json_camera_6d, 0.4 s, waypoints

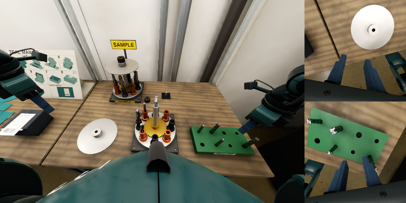R 344 96 372, -1 69 72, 87 -35 34, 30. L -359 16 341, 1 69 72, 85 38 -37, 36. Base. Camera 487, 0 -69 -72
{"right": {"position": [0.344, 0.096, 0.372], "rotation": [-0.493, -0.632, 0.598, 0.870, -0.352, 0.344], "gripper": 0.030}, "left": {"position": [-0.359, 0.016, 0.341], "rotation": [0.533, -0.614, 0.582, 0.846, 0.382, -0.372], "gripper": 0.036}, "base": [0.000, 0.000, 0.000]}

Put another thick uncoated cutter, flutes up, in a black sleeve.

{"right": {"position": [0.401, 0.127, 0.371], "rotation": [-0.523, -0.616, 0.589, 0.852, -0.381, 0.358], "gripper": 0.030}, "left": {"position": [-0.359, 0.016, 0.341], "rotation": [0.533, -0.614, 0.582, 0.846, 0.382, -0.372], "gripper": 0.036}, "base": [0.000, 0.000, 0.000]}
